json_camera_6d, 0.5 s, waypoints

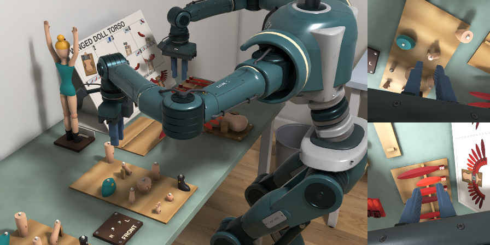R -15 -165 1900, 1 86 50, -89 -23 40, 26. L -177 42 1453, -1 86 51, 29 -48 83, 22. Base. Camera 909, 1 -86 -50
{"right": {"position": [-0.015, -0.165, 1.900], "rotation": [-0.462, 0.449, -0.765, -0.887, -0.227, 0.402], "gripper": 0.026}, "left": {"position": [-0.177, 0.042, 1.453], "rotation": [-0.958, -0.152, 0.243, 0.286, -0.485, 0.827], "gripper": 0.022}, "base": [0.000, 0.000, 0.000]}

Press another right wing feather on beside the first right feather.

{"right": {"position": [-0.039, -0.131, 1.944], "rotation": [-0.475, 0.442, -0.761, -0.880, -0.241, 0.410], "gripper": 0.026}, "left": {"position": [-0.177, 0.042, 1.453], "rotation": [-0.958, -0.152, 0.242, 0.286, -0.487, 0.826], "gripper": 0.022}, "base": [0.000, 0.000, 0.000]}
